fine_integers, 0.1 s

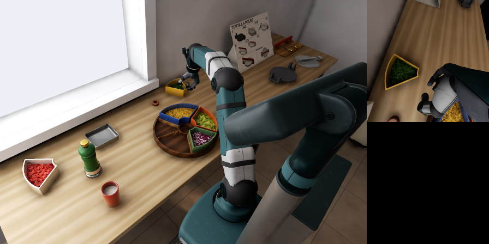R 612 -318 898, 44 43 -79, -37 -71 -60, 13, tips 18 27 106, 18 66 108, 6 44 74. Camera -64 457 1645, 46 -55 -69, -72 -69 7
61215,-31790,89776,-24362,6858,-4338,1264,1751,2744,10648,1754,6642,10763,609,4374,7402

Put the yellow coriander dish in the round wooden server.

62695,-34086,89456,-22098,12326,-5479,1328,1750,2684,10648,1752,6700,10761,603,4378,7417
